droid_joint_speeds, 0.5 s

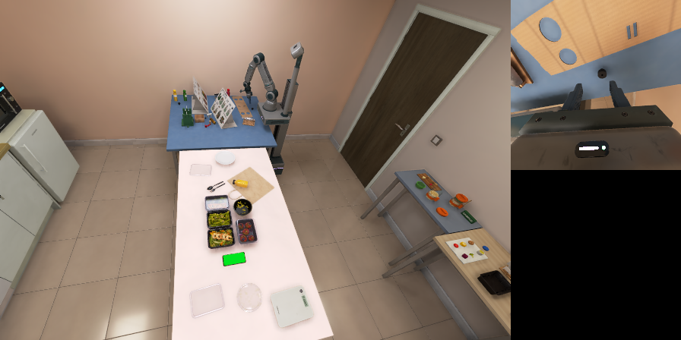R joints 39 29 -12 135 -6 31 -33, 229 -248 121, -27 8 -96, -20 -98 -3, 51. Torso joints 593. Base. Camera 877 2085 1430, -25 -65 -72, -97 22 13

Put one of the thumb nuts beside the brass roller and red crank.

[0.11, 0.35, -0.04, 0.01, 0.05, -0.32, 0.07, 0.54, 0.000, 0.000, 0.000, 0.000]
